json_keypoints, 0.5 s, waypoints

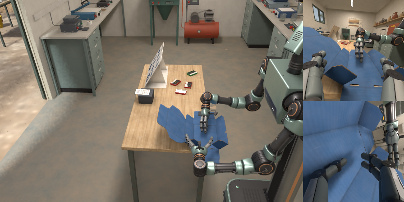R 447 -98 835, 5 82 -57, 33 52 79, 34, tips 0 -25 145, 12 26 147, -12 26 146. L 495 54 904, -3 -100 0, -100 3 1, 126, tips 0 75 145, 12 -74 147, -12 -74 147. Base. Camera 624 1211 1955, 11 -82 -56, -99 -10 -4
{"right": {"points": [440.7, -196.5, 902.9, 438.0, -111.8, 813.7, 455.8, -83.9, 855.9], "thumb": [0.0, -24.6, 144.6], "index": [11.5, 25.9, 146.8], "middle": [-11.5, 26.2, 146.4]}, "left": {"points": [499.0, 174.0, 903.6, 422.3, 56.2, 905.0, 568.4, 51.8, 903.1], "thumb": [0.0, 75.2, 145.3], "index": [11.5, -74.0, 146.6], "middle": [-11.5, -74.0, 146.6]}, "base": [0.0, 0.0, 0.000]}

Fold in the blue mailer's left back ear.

{"right": {"points": [439.6, -198.7, 889.8, 430.2, -123.6, 787.0, 460.1, -77.6, 854.8], "thumb": [0.0, -58.0, 145.8], "index": [11.5, 26.3, 146.9], "middle": [-11.5, 25.6, 146.8]}, "left": {"points": [460.2, 157.7, 897.1, 384.0, 39.8, 902.2, 529.7, 35.7, 891.7], "index": [11.5, -74.1, 146.5], "middle": [-11.5, -74.1, 146.5]}, "base": [0.0, 0.1, 0.000]}
